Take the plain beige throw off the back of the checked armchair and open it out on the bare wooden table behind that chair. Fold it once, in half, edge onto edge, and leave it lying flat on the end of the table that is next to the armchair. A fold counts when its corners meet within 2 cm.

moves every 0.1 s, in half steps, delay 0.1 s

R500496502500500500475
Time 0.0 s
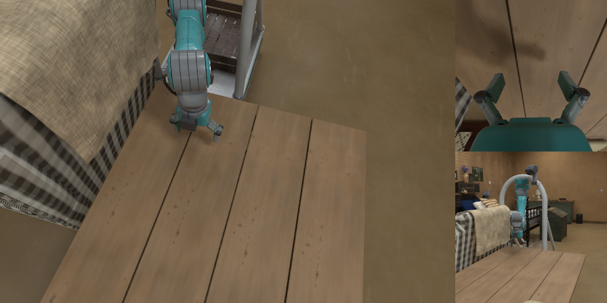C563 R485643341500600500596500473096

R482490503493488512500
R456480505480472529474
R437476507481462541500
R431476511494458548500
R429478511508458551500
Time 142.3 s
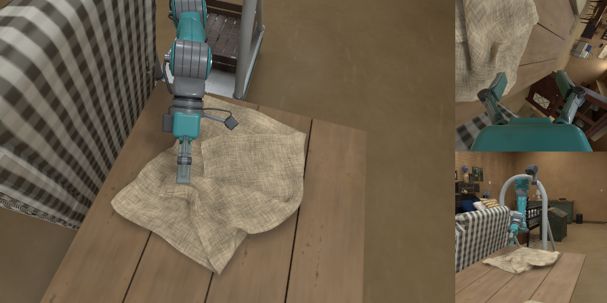C563 R479622303493561421507422438090

R466490505494546447500
R466492505496546448500
R466492503494546445500
R466492503494546445500
R466492505494546447500
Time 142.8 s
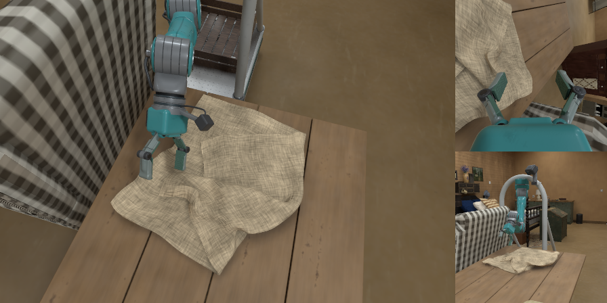C563 R470620303490561422443432454090

R464492505494546447500
R466492505494546447500
R468492504494542451500
R480494503494526469500
hold
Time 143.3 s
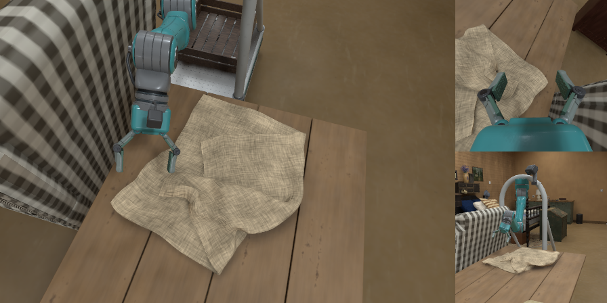C563 R461619304488562423406468489090

hold
hold
R498496500505474534460
R494496498511448567460
R492496497512440577460
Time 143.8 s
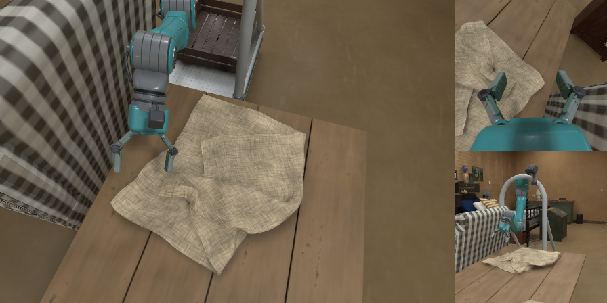C563 R460619303487562423414454477090

R492498497512440577500
R492500497514440577460
R492500497514440577460
R494500496514440577460
R494500496514438579460
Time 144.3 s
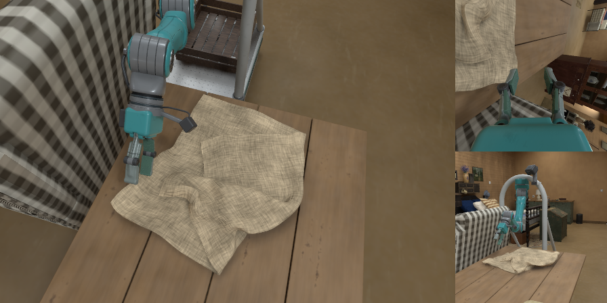C563 R458620302486562423490422438050

R492502497516438579460
R492504497516440577460
R492504497516440577500
R492506497518440578500
R492506497520440578500
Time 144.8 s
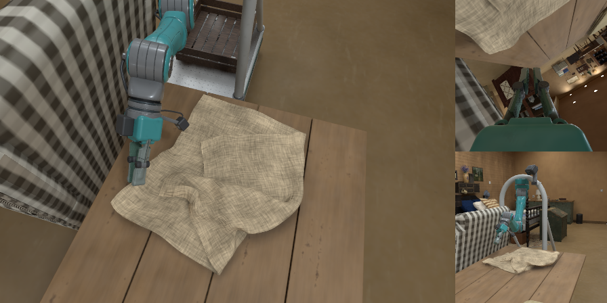C563 R456621301483563424575458449004

R492508497520440578500
R492510497520440576500
R494510498520440576500
R494510498522438576500
R494510498525438574500
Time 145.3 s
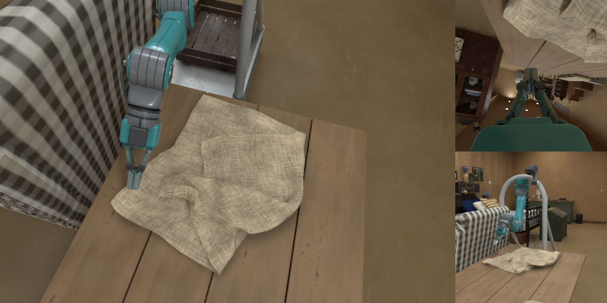C563 R454625299480565426595530501000

R492512497525438574500
R492512497525438574500
R492514497527436572500
R492516495527436572500
R492518497527434570500
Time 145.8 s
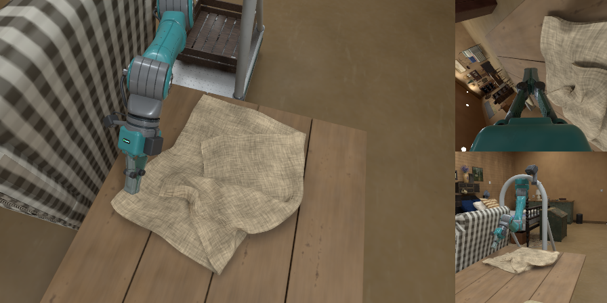C563 R452629298477567429546571553000

R494518498529434568500
R492518497529434568500
R492518497529432568500
R492520497529432566500
R494520498529430564500
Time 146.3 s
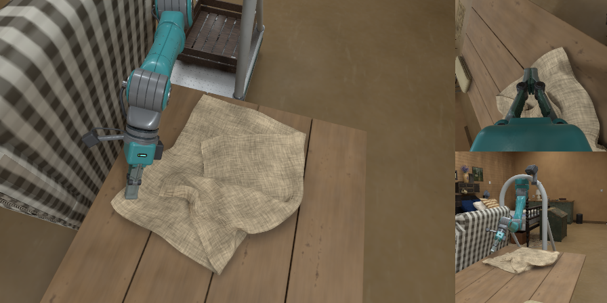C563 R450635296476571434450549571000

R494522500528428560500
R494524500524432552500
R494526498517452537500
R498528500508472521500
R500530502503488508500
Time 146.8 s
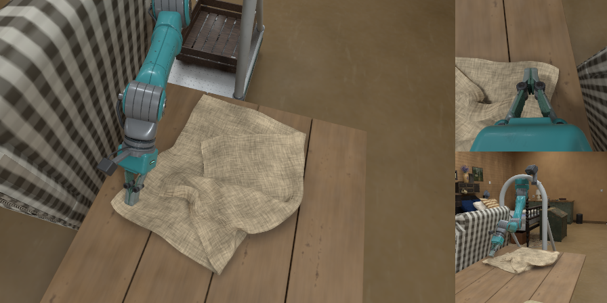C563 R449642295478574436407504537000

R500532502
R500532502
R500530502
R500518502
hold
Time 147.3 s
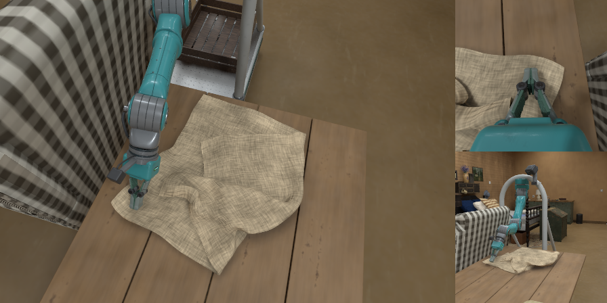C563 R449652295479574437405500532000

hold
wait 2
R501498486496498502500
R500498468490496503500
R501498460486494503500
R499500462484494503500
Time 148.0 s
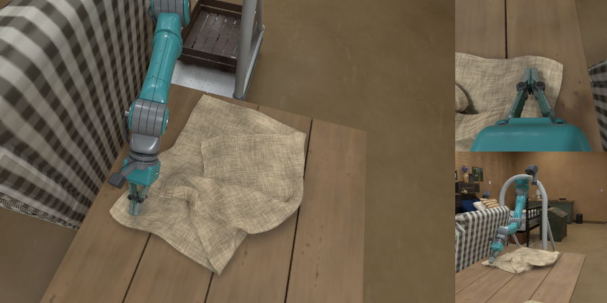C563 R449652290479571432405500530000

R499500462482494505500
R501500460479494506500
R503500460479494506500
R503500464480494505500
R501500480486496503500
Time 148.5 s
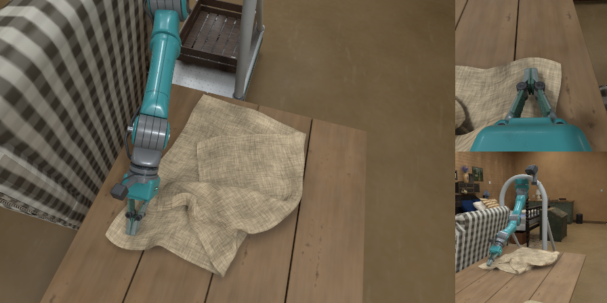C563 R449652279480556420403500525000

R500498496
hold
hold
R505498516510504497500
R510498531521506494500
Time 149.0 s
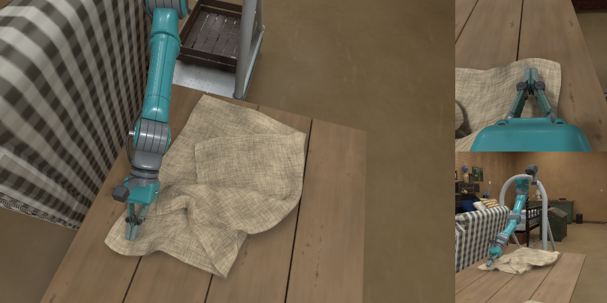C563 R449652277480554418403500524000

R512498533523506494500
R508496529520506495500
R505484518512504497500
R501468508504502498510
R500456504502500500506
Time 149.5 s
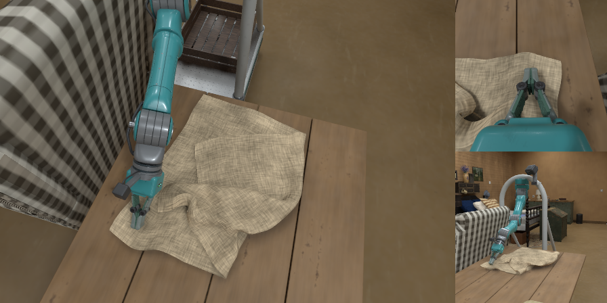C563 R452651283479566428404500528000

R501448508500500500523
R509446519
R516452531500500500540
R521462542504502498540
R525472548506506498540
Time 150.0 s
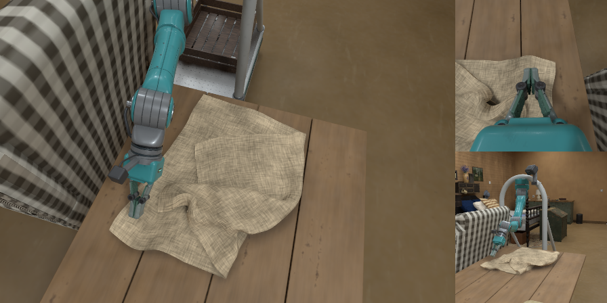C563 R454638288479567429404500528005

R528482552508508499540
R528490550508508497529
R518494531
hold
R500498502502500500500
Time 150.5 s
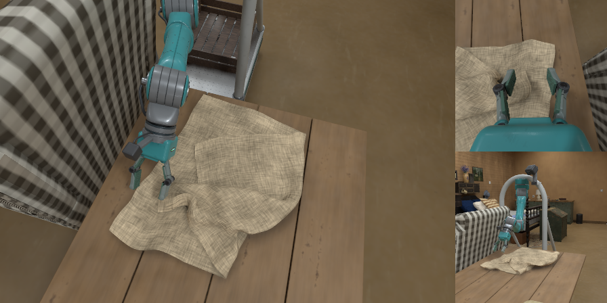C563 R460635299477571434406500533060

R500496502
hold
R502500502500498500497
R514518497498492500500
R527536494496486502496
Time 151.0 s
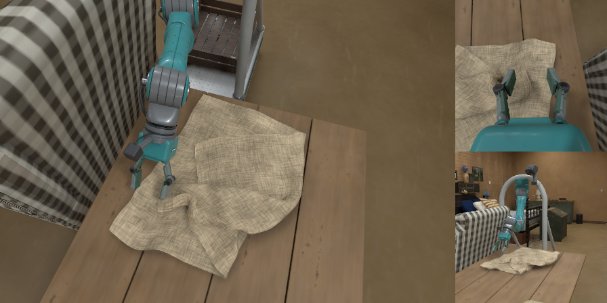C563 R461636299478572434405500532060

R524548498498488502500
R512552501498494500500
R504546500
R502536502500498500496
R500524502
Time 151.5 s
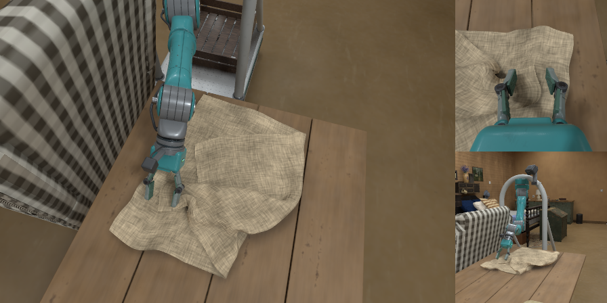C563 R465649298482571431403500525054

R498512502500500500492
R502504502
R504500502500500500490
R506498502
R508498503500500500490
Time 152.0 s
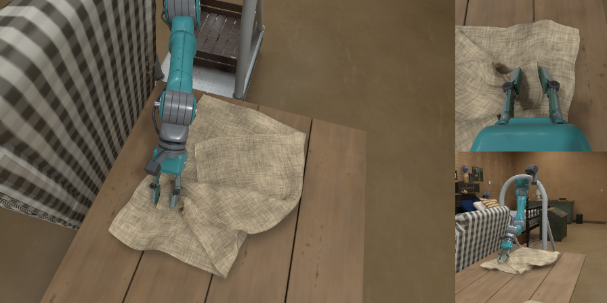C563 R466651298483571431403500525035

R510498503
R512498503500500500490
R512498501
R512498501500500500490
R510496501
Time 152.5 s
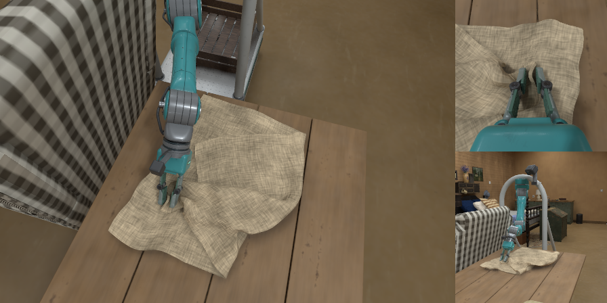C563 R468651297482570431403500525016

R510496501500500500495
R510496501
R508496501
R506496500
R506496500
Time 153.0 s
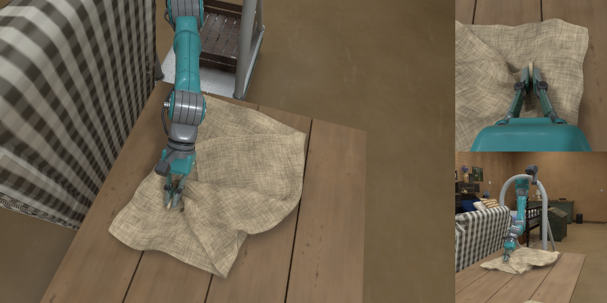C563 R471651297482570431403500525005

R504496502500500500490
R500498502
hold
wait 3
R498482502
R498466500500502500500
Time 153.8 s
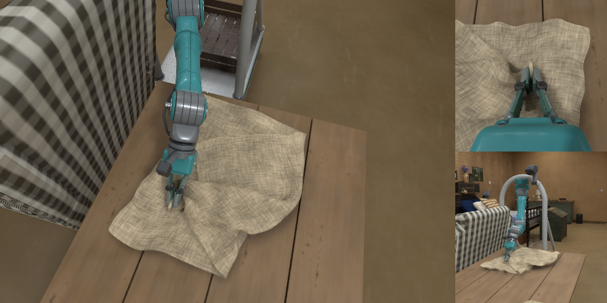C563 R471651297482570431403500525004

R492456497500504500500
R488456495498504500500
R486456493498506500500
R486458493498506502500
R490472497498504502500
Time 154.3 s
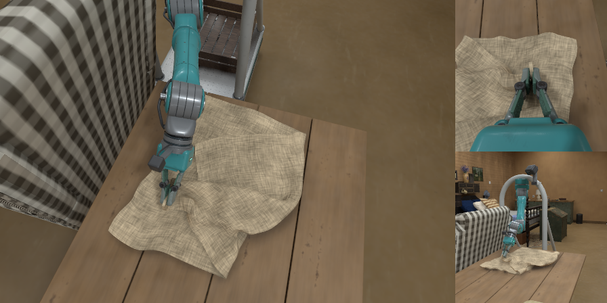C563 R469641296480570431404501528004

hold
hold
hold
R488474493496504502500
R475452484494506502500
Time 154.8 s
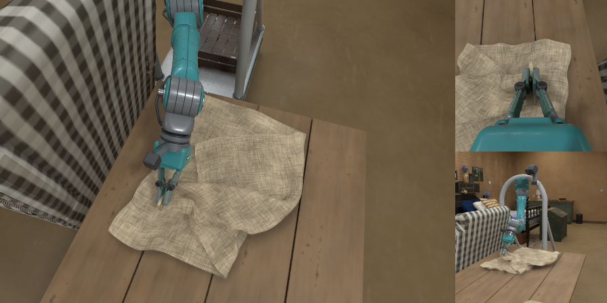C563 R468638295478569431405500530004

R469444480494506502500
R467450480492508503500
R460462477492510503500
R452476474492510503500
R448490474492510503500
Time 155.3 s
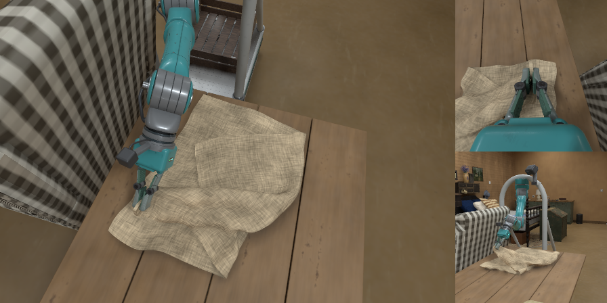C563 R458626288471564428407500537004

R452502476492510503500
R457520483494510502500
R463534489496508502500
R470540494498506502500
R478540496498504500500
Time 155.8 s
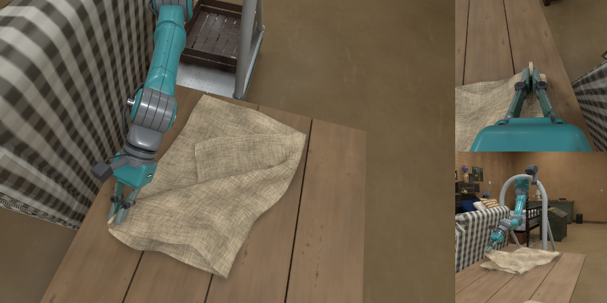C563 R446632283464559428410500544004

R488538499498504500500
R496536502
R502536502
R504532502
R504518502
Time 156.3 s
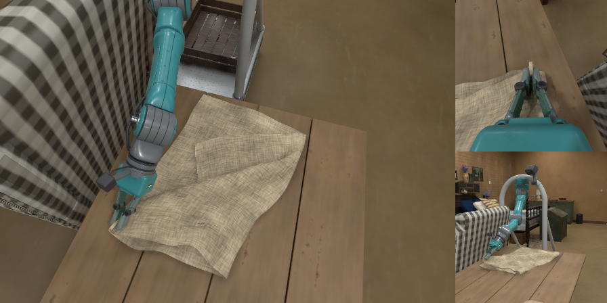C563 R444643282463559428411500546004

hold
hold
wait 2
R500510502
R502522502500500500510
R502520502500500500507
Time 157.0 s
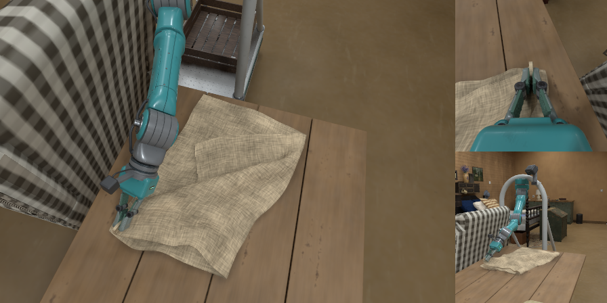C563 R445646282463559428411500546004

R500512504500500500524
R494504506
R489500507500500500536
R485498509
R483498511500502502533
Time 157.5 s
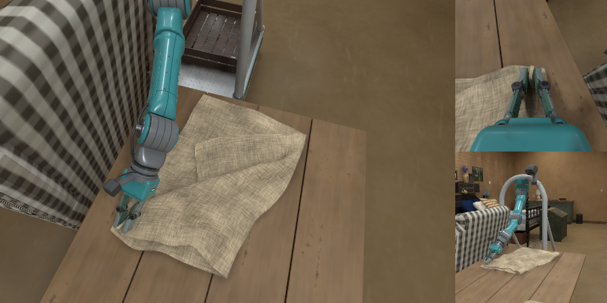C563 R444650282463559428411500546017

R481496509
R479496508500504504500
R475496512498506506500
R475494514493506508500
R475490514493504508500
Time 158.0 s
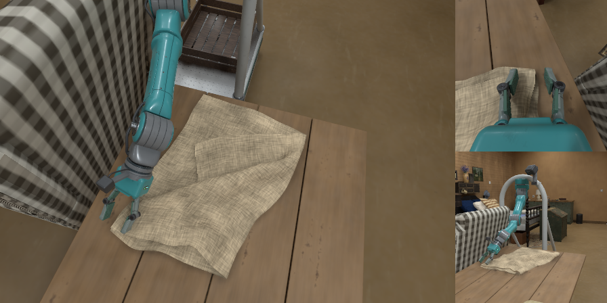C563 R439650284459557429413498549050

R481480509494504506506
R500468502498500500500
R519454493502496494520
R531448488507492490500
R533454486507492490500
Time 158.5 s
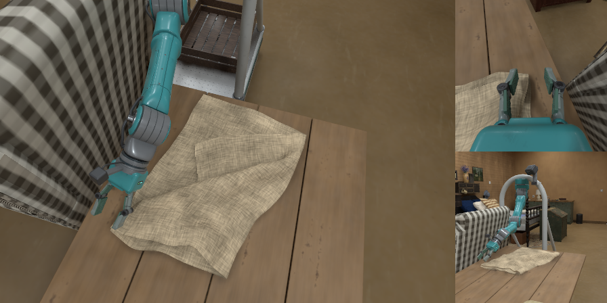C563 R437644285457555428413498550050

R523472492
R508488499502498498500
hold
hold
hold
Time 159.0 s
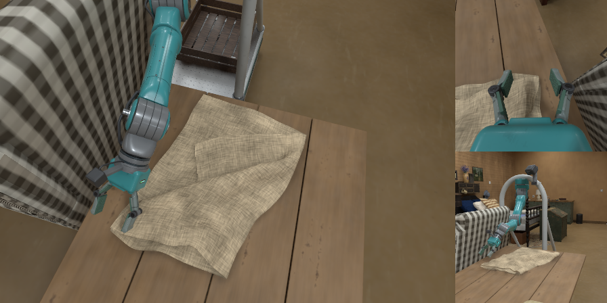C563 R441638283463559428411500546070

hold
R524482532496504496490
R549468564495506492500
R562468579499506490500
R562472581505508488500
R564480581509508489500
